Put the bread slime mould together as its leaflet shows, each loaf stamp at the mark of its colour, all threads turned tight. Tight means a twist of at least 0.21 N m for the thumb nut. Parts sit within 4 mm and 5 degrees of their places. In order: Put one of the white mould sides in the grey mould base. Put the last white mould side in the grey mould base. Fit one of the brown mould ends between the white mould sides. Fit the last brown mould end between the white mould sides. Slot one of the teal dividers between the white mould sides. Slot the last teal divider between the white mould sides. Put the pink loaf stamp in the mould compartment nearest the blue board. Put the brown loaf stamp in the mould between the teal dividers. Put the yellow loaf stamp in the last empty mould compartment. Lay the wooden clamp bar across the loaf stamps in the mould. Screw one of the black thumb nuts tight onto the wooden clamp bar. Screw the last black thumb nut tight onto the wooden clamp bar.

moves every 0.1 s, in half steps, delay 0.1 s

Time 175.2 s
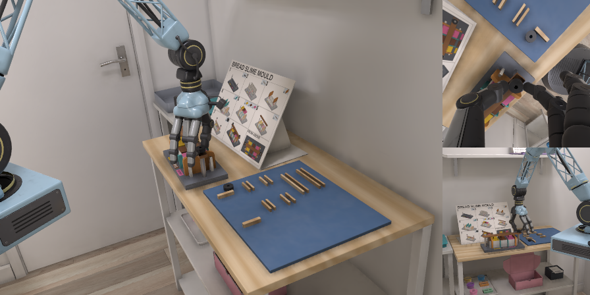C525 R471627533500600500459500409028t500473676i530595676m500524678r470595676e410469492

R500500498500394500500i500517491m500505500r500517491e538494462
R500498500500394500500i500517490r500517490
R502498498500394500500i500516489r500516489
R500500500500394500500i500513491r500514490
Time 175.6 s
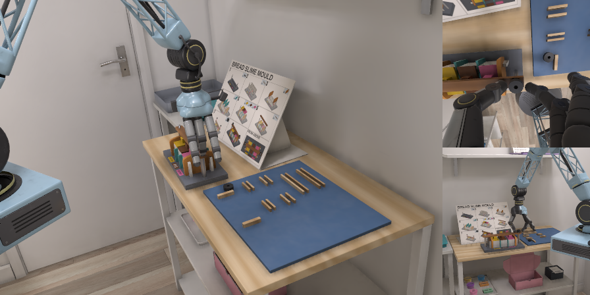C525 R472627532500600499533499406037t500469676i530609668m500529678r470610668e416468485

R500500500500394502500i500509493r500510492
R502500500500394502500i500506495r500506495
R502500500500394500500e536504461
R500500500500394500500i500505496
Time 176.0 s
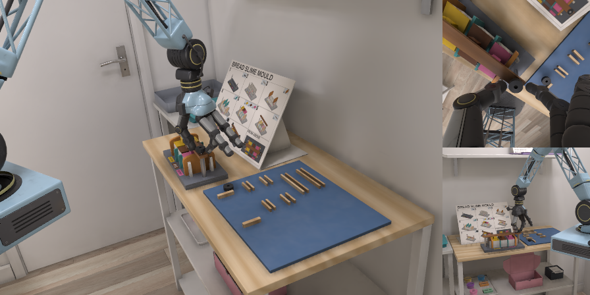C525 R472627532500600499589500454038t500469676i530620661m500529678r470623658e423468479

R500498498500394500500
R500498500500394502500
R500500500500394502500i500501499
R502502500500396500500
